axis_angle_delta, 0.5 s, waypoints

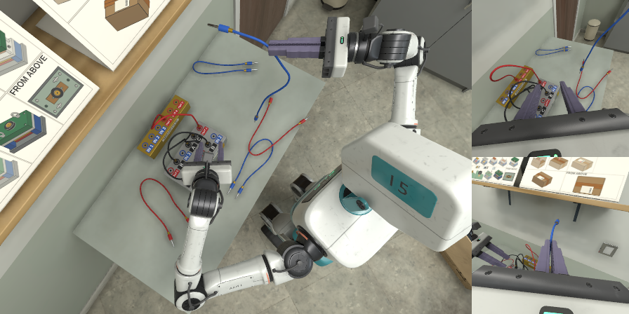R 492 -46 547, 75 63 -21, 64 -77 0, 5. L 467 205 316, 54 -46 -70, -64 -77 0, 50. Base. Camera 255 284 1085, 17 -15 -97, -66 -75 0

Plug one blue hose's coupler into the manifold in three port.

right position: 0.0 0.0 0.0; rotation: 0.58 -0.81 -0.04 0.1; gripper: 0.0
base: 0.0 0.0 0.0
